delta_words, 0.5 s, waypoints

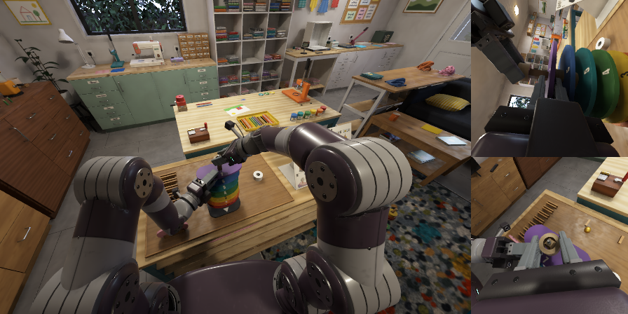R -66 425 439, -70 65 30, 40 0 92, 38. L -85 492 407, 53 1 85, -1 100 -1, 20. Base. Camera 757, 0 69 72, 100 0 0

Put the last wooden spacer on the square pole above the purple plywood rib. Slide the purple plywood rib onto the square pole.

R down 8 tipaway 0 close 10 L left 20 up 5 near 25 tipright 1 B500500500
